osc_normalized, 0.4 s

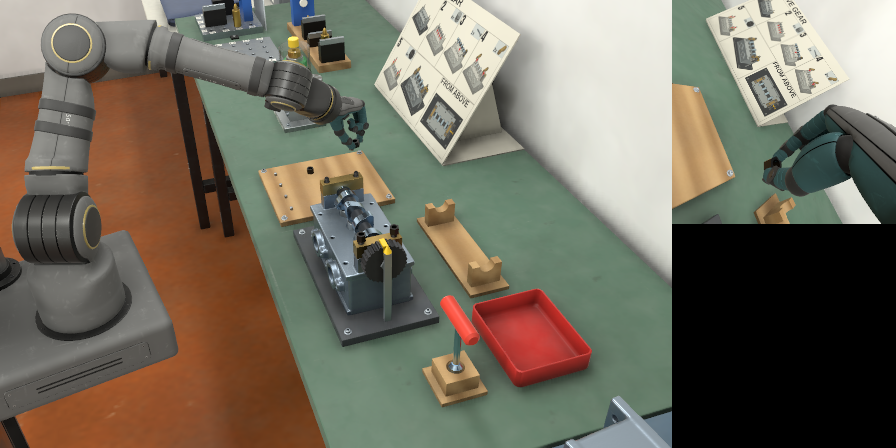R 576 36 155, 23 2 -97, 92 31 22, 2, tips 13 30 105, 13 50 105, 6 38 53. Base. Camera 54 -957 784, 35 73 -59, 89 -46 -4

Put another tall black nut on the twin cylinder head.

[-0.171, -0.343, 0.016, -0.004, 0.252, -0.063, 1.00, 0.000, 0.000, 0.000, 0.000, 0.000, 0.000, 0.000, 0.000, 0.000, 0.000, 0.000, 0.000]
